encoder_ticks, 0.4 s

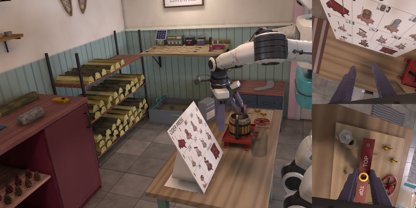R joints 78 43 -120 65 -70 77 -69, 394 -367 700, -45 4 -89, -89 8 45, 28. L joints 113 49 -124 110 -81 70 -104, 431 240 886, 0 0 -100, 34 -94 0, 41. Torso joints 346. Base. Camera 266 1380 1445, 33 -87 -36, -94 -32 -9
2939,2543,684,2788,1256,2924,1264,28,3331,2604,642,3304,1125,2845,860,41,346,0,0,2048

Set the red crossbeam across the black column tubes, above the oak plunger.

3100,2645,672,3106,1146,2860,1492,17,3329,2604,641,3305,1123,2843,861,41,347,0,0,2048
